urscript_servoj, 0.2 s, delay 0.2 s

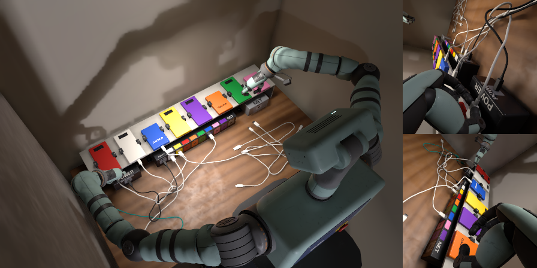R joints 67 72 -63 97 127 -63 -28, 497 -223 1044, 9 -3 -100, 26 97 0, 10, tips 15 24 90, 14 55 91, 5 37 63. L joints 36 49 -16 56 122 -91 -86, 543 386 898, 39 -5 -92, 5 100 -3, 2, tips 16 -28 91, 16 -49 91, 5 -37 53. Torso joints 317. Base. Camera -86 446 2074, 44 -32 -84, -56 -83 2
servoj([1.1640, 1.2502, -1.1007, 1.7010, 2.2117, -1.0988, -0.4803]) # right
rq_move(225) # right
set_thumb([0.015, 0.024, 0.090]) # right
set_index([0.014, 0.055, 0.091]) # right
set_middle([0.005, 0.037, 0.063]) # right
servoj([0.6354, 0.8467, -0.2752, 0.9716, 2.1254, -1.5810, -1.5006]) # left
rq_move(247) # left
set_thumb([0.016, -0.028, 0.091]) # left
set_index([0.016, -0.049, 0.091]) # left
set_middle([0.005, -0.037, 0.053]) # left
set_torso([0.317])
set_base([0.000, 0.000, 0.0000])

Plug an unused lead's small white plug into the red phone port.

servoj([1.1643, 1.2482, -1.1010, 1.6978, 2.2125, -1.0999, -0.4814]) # right
set_thumb([0.014, 0.024, 0.090]) # right
set_index([0.014, 0.056, 0.091]) # right
set_middle([0.005, 0.037, 0.064]) # right
servoj([0.6923, 0.8211, -0.2762, 0.8582, 2.1772, -1.6646, -1.5630]) # left
rq_move(253) # left
set_thumb([0.018, -0.047, 0.080]) # left
set_index([0.019, -0.032, 0.079]) # left
